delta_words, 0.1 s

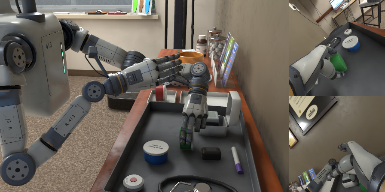R 45 227 813, 56 7 82, 77 -40 -49, 96, tips 15 -12 123, 21 106 124, 4 106 125, -13 107 122, -28 104 102. L 129 457 782, -12 98 -18, 21 21 96, 65, tips 15 -9 125, 23 -89 126, 6 -88 125, -10 -40 62, -21 -39 56. Camera 505, 0 38 93, 100 1 0

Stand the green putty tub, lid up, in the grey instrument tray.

L right 0 close 15t502459490i499522498m500524495r500500497l500500499
